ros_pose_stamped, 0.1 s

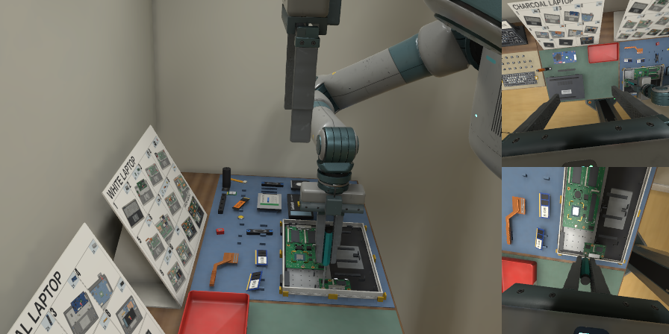R 372 -125 96, 0 0 -100, -100 3 0, 19. L 486 194 513, 0 0 -100, 0 -100 0, 128. Base. Camera 550 908 736, -1 -92 -39, -100 0 3
right_pose: {position: {x: 0.3723, y: -0.1249, z: 0.0965}, orientation: {x: -0.695, y: 0.719, z: -0.001, w: 0.000}}
right_gripper: {position: 0.0188}
left_pose: {position: {x: 0.4857, y: 0.1940, z: 0.5128}, orientation: {x: 1.000, y: 0.001, z: -0.001, w: 0.001}}
left_gripper: {position: 0.1280}
base: {forward: 0.0000, left: 0.0000, turn_left: 0.000}

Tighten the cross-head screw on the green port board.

right_pose: {position: {x: 0.3713, y: -0.1251, z: 0.0928}, orientation: {x: -0.396, y: 0.918, z: -0.001, w: 0.000}}
right_gripper: {position: 0.0005}
left_pose: {position: {x: 0.4860, y: 0.1941, z: 0.5127}, orientation: {x: 1.000, y: 0.001, z: -0.001, w: 0.000}}
base: {forward: 0.0000, left: 0.0002, turn_left: 0.000}
